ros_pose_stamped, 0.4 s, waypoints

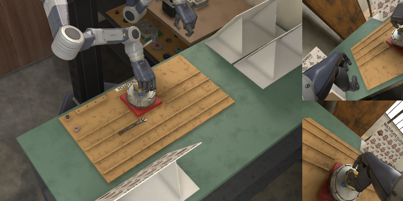R 463 -14 106, 3 -1 -100, 100 -9 3, 6, tips 17 32 106, 18 62 108, 7 43 74, -10 40 66, -21 39 59. L 362 259 202, 0 0 -100, -100 0 0, 24, tips 16 -20 106, 16 -74 108, 6 -44 74, -10 -40 66, -22 -39 59. Base. Camera 1306 -699 1303, -49 42 -76, 61 79 3
right_pose: {position: {x: 0.4630, y: -0.0142, z: 0.1064}, orientation: {x: 0.739, y: 0.674, z: 0.009, w: 0.012}}
right_gripper: {position: 0.0061}
right_thumb: {thumb_x: 0.0171, thumb_y: 0.0317, thumb_z: 0.1062}
right_index: {index_x: 0.0178, index_y: 0.0622, index_z: 0.1076}
right_middle: {middle_x: 0.0066, middle_y: 0.0434, middle_z: 0.0739}
right_ring: {ring_x: -0.0097, ring_y: 0.0401, ring_z: 0.0659}
right_little: {little_x: -0.0214, little_y: 0.0388, little_z: 0.0593}
left_pose: {position: {x: 0.3623, y: 0.2588, z: 0.2023}, orientation: {x: -0.709, y: 0.705, z: -0.002, w: 0.000}}
left_gripper: {position: 0.0240}
left_thumb: {thumb_x: 0.0161, thumb_y: -0.0202, thumb_z: 0.1064}
left_index: {index_x: 0.0163, index_y: -0.0744, index_z: 0.1079}
left_middle: {middle_x: 0.0062, middle_y: -0.0439, middle_z: 0.0739}
left_ring: {ring_x: -0.0097, ring_y: -0.0405, ring_z: 0.0661}
left_little: {little_x: -0.0215, little_y: -0.0390, little_z: 0.0595}
base: {forward: 0.0000, left: 0.0000, turn_left: 0.000}

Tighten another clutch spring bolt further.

right_pose: {position: {x: 0.4637, y: -0.0144, z: 0.1047}, orientation: {x: 0.739, y: 0.674, z: 0.009, w: 0.013}}
right_gripper: {position: 0.0000}
right_thumb: {thumb_x: 0.0180, thumb_y: 0.0367, thumb_z: 0.1062}
right_index: {index_x: 0.0183, index_y: 0.0548, index_z: 0.1077}
right_middle: {middle_x: 0.0065, middle_y: 0.0435, middle_z: 0.0742}
right_ring: {ring_x: -0.0098, ring_y: 0.0402, ring_z: 0.0656}
right_little: {little_x: -0.0210, little_y: 0.0388, little_z: 0.0587}
left_pose: {position: {x: 0.3623, y: 0.2592, z: 0.2019}, orientation: {x: -0.709, y: 0.705, z: -0.002, w: 0.001}}
left_gripper: {position: 0.0251}
left_thumb: {thumb_x: 0.0158, thumb_y: -0.0192, thumb_z: 0.1072}
left_index: {index_x: 0.0159, index_y: -0.0745, index_z: 0.1082}
left_middle: {middle_x: 0.0062, middle_y: -0.0439, middle_z: 0.0740}
left_ring: {ring_x: -0.0098, ring_y: -0.0405, ring_z: 0.0662}
left_little: {little_x: -0.0213, little_y: -0.0390, little_z: 0.0595}
base: {forward: 0.0000, left: -0.0001, turn_left: 0.000}
